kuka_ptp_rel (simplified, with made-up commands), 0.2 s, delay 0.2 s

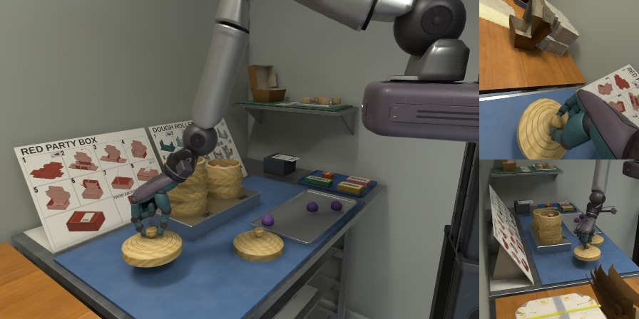R joints -7 73 8 91 -10 -20 -9, 579 170 120, 0 0 -100, 90 44 0, 11, tips 15 28 124, 15 63 125, 7 45 63, -10 42 56, -22 42 51. Torso joints 921. Base. Camera 145 738 471, 35 -90 -26, -93 -36 1

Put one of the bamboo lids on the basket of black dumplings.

PTP_REL {A1 1.94, A2 -6.17, A3 -0.12, A4 2.78, A5 0.75, A6 3.13, A7 0.96}
GRIP(0.0)
